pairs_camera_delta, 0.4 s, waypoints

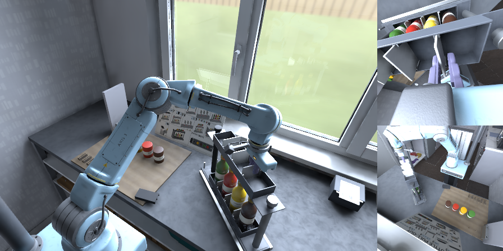R 216 138 755, -1 81 58, 32 56 -77, 14. Base. Camera 886, 1 -81 -58

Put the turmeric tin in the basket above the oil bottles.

position x=-9 y=-47 z=-21 rotation rx=+0.0 ry=-0.3 rz=-0.1 | base forward=+0 left=+0 turn_left=+0.0
